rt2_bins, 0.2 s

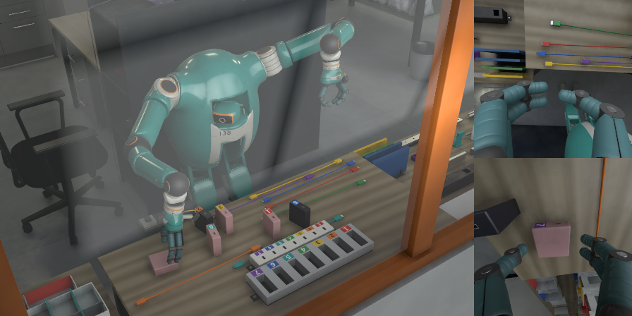R 570 -500 67, -3 -21 -98, 99 -16 0, 82, tips 0 -48 146, 12 51 147, -12 51 147. L 399 283 246, 15 0 -99, 0 -100 0, 14, tips 0 16 130, 12 -15 131, -12 -15 131. Base. Camera 1777 -941 1233, -72 42 -55, 52 85 -4

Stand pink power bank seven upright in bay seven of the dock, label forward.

0 127 127 112 129 128 127 81 128 122 128 128 130 128 128 130 128 128 128 128 128 128 128 226 128 128 128 128 128 128 128 128 128 128 128 128
